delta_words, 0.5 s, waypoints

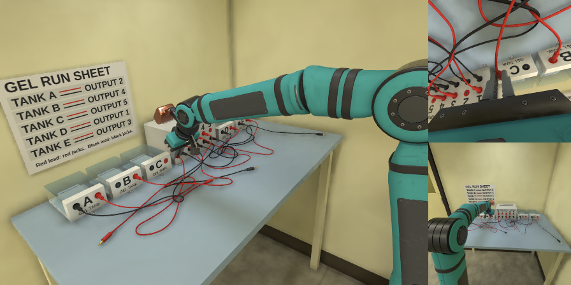R -168 415 872, -39 82 42, -72 1 -69, 11. Camera 505, -3 40 92, 100 7 0

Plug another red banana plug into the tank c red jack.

R left 10 down 15 away 10 ccw 6 tipleft 1 close 11
